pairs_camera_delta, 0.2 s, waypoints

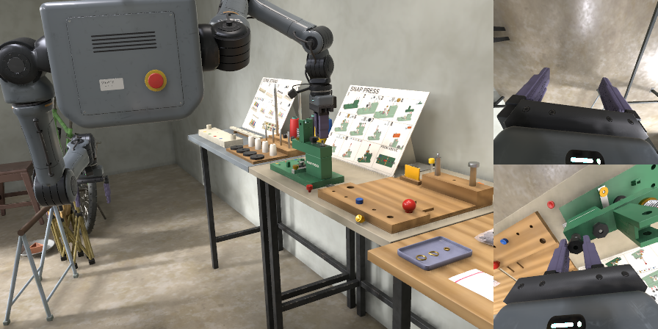R 238 -99 1430, 7 96 27, -16 -26 95, 29. L -545 130 1605, 7 96 26, -98 12 -16, 94. Base. Camera 1268, -7 -96 -26

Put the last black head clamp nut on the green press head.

R: position x=+1 y=+5 z=+2 grip=-29 | base forward=+0 left=+0 turn_left=+0.0
